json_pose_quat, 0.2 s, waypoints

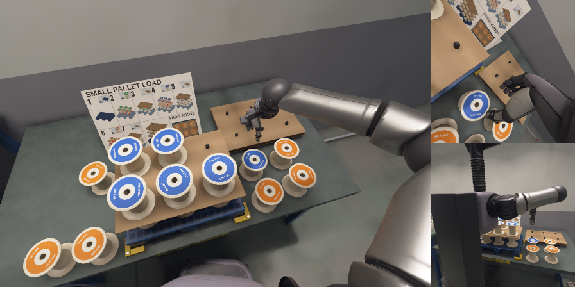R 529 -94 245, -26 -12 -96, 90 33 -29, 51, tips 13 7 104, 18 70 105, 3 71 105, -11 72 102. Base. Camera 123 3 757, 57 4 -82, 7 -100 0
{"arm": {"position": [0.529, -0.094, 0.245], "rotation": [0.074, -0.564, -0.812, 0.128], "gripper": 0.051, "thumb": [0.013, 0.007, 0.104], "index": [0.018, 0.070, 0.105], "middle": [0.003, 0.071, 0.105], "ring": [-0.011, 0.072, 0.102]}, "base": [0.000, 0.000, 0.000]}

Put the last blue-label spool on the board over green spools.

{"arm": {"position": [0.542, -0.107, 0.185], "rotation": [0.073, -0.565, -0.813, 0.123], "thumb": [0.013, 0.007, 0.105], "index": [0.018, 0.071, 0.105], "ring": [-0.011, 0.071, 0.102]}}
